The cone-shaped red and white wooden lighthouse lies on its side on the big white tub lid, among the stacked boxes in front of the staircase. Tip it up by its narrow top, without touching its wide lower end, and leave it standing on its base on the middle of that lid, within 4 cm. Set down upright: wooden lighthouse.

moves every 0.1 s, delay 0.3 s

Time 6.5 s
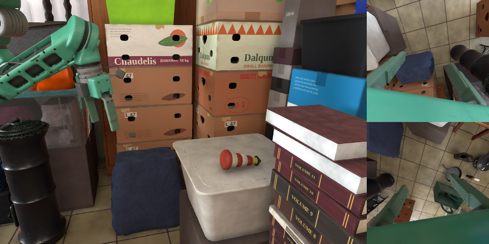C518 R443556417511599510574499432104e351532399 L408564490502600491403504523104e318530513

hold
B499499502
B498497508
B496495516
B494492525
B492489533
B490487541
B489484548
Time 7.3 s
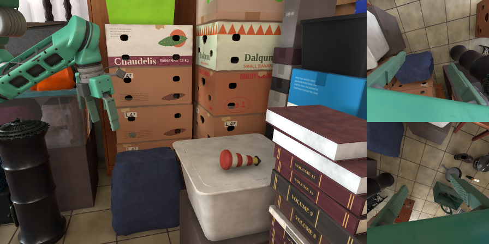C518 R444556419511599510576499435104e352532398 L406564490502600491402504520104e315530510

B487482555
B486479562
B484478567
B483476572
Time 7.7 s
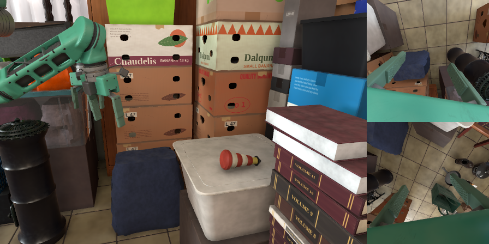C518 R445556425509599511582499443104e355532395 L400564492503600491401504510104e308530503

B482474576
B482473580
B481472584
B481471587
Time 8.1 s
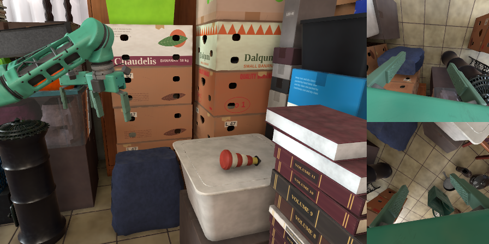C518 R445556438507599513592499462104e365532388 L387564494505600492401504488104e293530482

B480470588
B481470587
B481471586
B481471587
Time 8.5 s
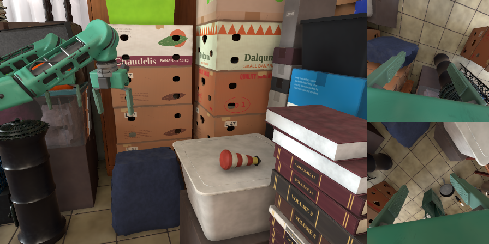C518 R442556450504599514598499482104e374532386 L373564493507600493406504467104e285530464

B481472584
B481472581
B482473578
B483475574
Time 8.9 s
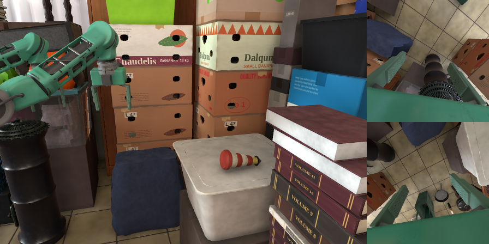C518 R435556465500599514599499510104e389532384 L357564487508600495418504442104e281530432

B484477569
B485480562
B487482556
B489484550
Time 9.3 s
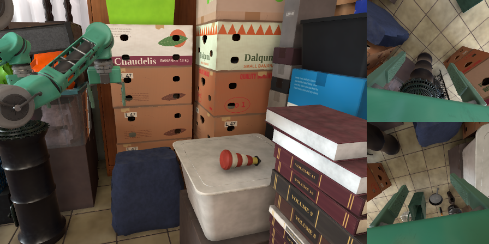C518 R427556475497599514595499532104e399532386 L346564479509600497433504426104e283530409

B490486542
B492489534
B493491526
B495494519
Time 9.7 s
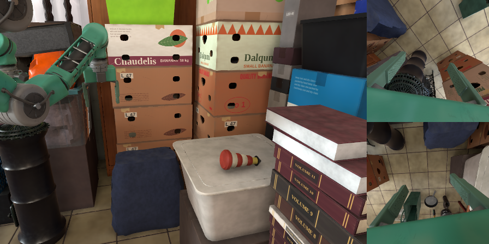C518 R420556480495599513589499545104e404532388 L339564473509600498444504417104e286530398

B497497510
hold
hold
hold
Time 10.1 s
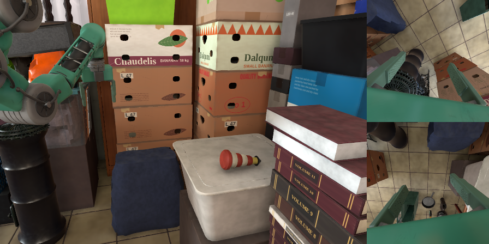C518 R416556483494599513585499552104e408532389 L336564469509600499451504413104e290530390

hold
hold
R500504500e500504500 L500504500e500504500
R500511500e500511500 L500511500e500511500
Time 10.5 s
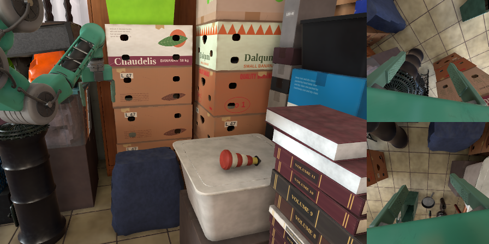C518 R416556483493599513585499553104e408532389 L336564469509600499452504413104e290530389

R500519500e500519500 L500519500e500519500
R500525500e500524500 L500525500e500524500
R500530500e500527499 L500530500e500527499
R500529500e500527499 L500529500e500526499
